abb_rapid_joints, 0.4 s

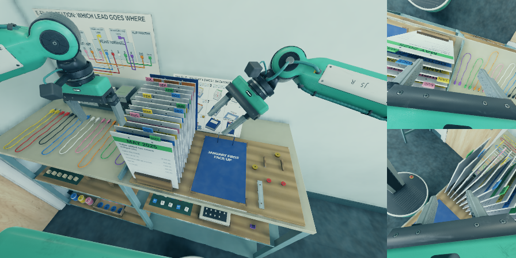R joints 94 38 -84 108 -51 64 -78, 481 -5 373, -30 66 -69, 67 66 35, 57. L joints 115 69 -94 124 109 -101 57, 435 324 379, 0 0 -100, 0 100 0, 110. Torso joints 705. Base. Camera 136 14 679, 70 11 -70, 16 -99 0
T_ROB_R: MoveAbsJ [94.0,38.3,-83.8,108.0,-50.5,64.3,-78.5], vmax, fine, tool0;
T_ROB_R: g_MoveTo 56.9;
T_ROB_L: MoveAbsJ [114.9,69.0,-93.6,124.5,108.6,-100.9,57.0], vmax, fine, tool0;
T_ROB_L: g_MoveTo 110.0;
Set_torso [705.0];
Set_base [0.0,0.0,0.0];

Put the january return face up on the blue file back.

T_ROB_R: MoveAbsJ [85.8,41.4,-82.6,111.5,-48.2,50.6,-74.5], vmax, fine, tool0;
T_ROB_R: g_MoveTo 43.9;
Set_base [0.1,-0.1,0.0];
